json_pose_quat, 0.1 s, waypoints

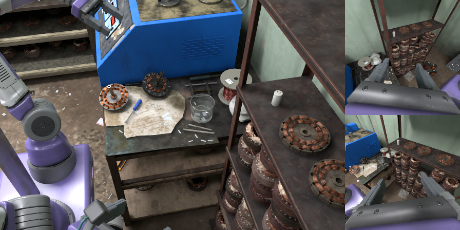R 309 -331 639, 67 53 -52, 68 -72 13, 94. L 300 347 628, 73 -47 -49, -59 -80 -12, 70. Camera 326 -591 1182, 11 67 -73, 98 -18 -2
{"right": {"position": [0.309, -0.331, 0.639], "rotation": [0.126, -0.798, -0.352, -0.472], "gripper": 0.094}, "left": {"position": [0.300, 0.347, 0.628], "rotation": [0.107, 0.810, -0.300, 0.492], "gripper": 0.070}}

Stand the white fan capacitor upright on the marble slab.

{"left": {"position": [0.326, 0.336, 0.615], "rotation": [0.096, 0.813, -0.288, 0.496]}}
